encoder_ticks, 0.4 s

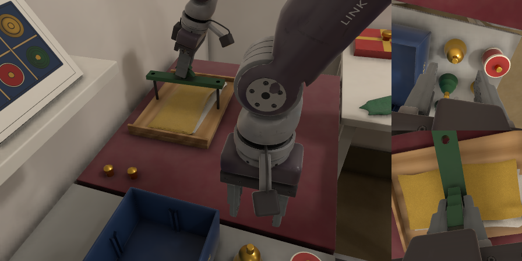R joints 2 42 18 68 0 33 -1, 626 -206 129, 31 -1 -95, -2 -100 0, 20. L joints 0 6 31 112 0 31 -91, 371 191 144, 0 0 -100, -100 1 0, 51. Torso joints 674. Base. Camera 350 473 533, 27 -72 -64, -95 -30 -6
2069,2527,2255,2826,2052,2425,2036,20,2053,2116,2398,3324,2049,2401,1011,51,674,0,0,2048

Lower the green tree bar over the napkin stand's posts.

2070,2535,2255,2821,2049,2422,2043,0,2053,2116,2398,3324,2049,2401,1011,51,674,0,0,2048
